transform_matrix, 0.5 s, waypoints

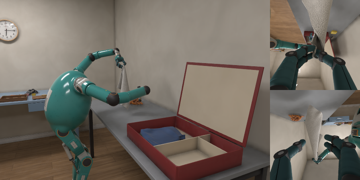R 485 -235 256, 2 96 -27, -100 2 1, 50, tips 0 -34 146, 12 33 147, -12 33 147. L 487 32 473, -1 -77 -64, 100 -2 1, 0, tips 0 6 142, 12 -7 144, -12 -8 144. Base. Camera -251 -1803 608, 42 89 -18, 90 -43 0
right matrix: -0.011 -1.000 0.015 0.485 -0.267 0.018 0.963 -0.235 -0.964 0.007 -0.267 0.256; gripper: 0.050; thumb: 0.000 -0.034 0.146; index: 0.012 0.033 0.147; middle: -0.012 0.033 0.147
left matrix: 0.020 1.000 -0.007 0.487 0.638 -0.019 -0.770 0.032 -0.770 0.011 -0.638 0.473; gripper: 0.000; thumb: 0.000 0.006 0.142; index: 0.012 -0.007 0.144; middle: -0.012 -0.008 0.144
base: 0.000 0.000 0.000

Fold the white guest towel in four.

right matrix: -0.012 -1.000 0.015 0.485 -0.267 0.018 0.963 -0.234 -0.964 0.007 -0.267 0.257; gripper: 0.049; thumb: 0.000 -0.035 0.146; index: 0.012 0.034 0.147; middle: -0.012 0.034 0.147
left matrix: 0.020 1.000 -0.008 0.487 0.638 -0.019 -0.770 0.033 -0.770 0.011 -0.638 0.473; thumb: 0.000 -0.013 0.131; index: 0.012 0.007 0.138; middle: -0.012 0.008 0.137
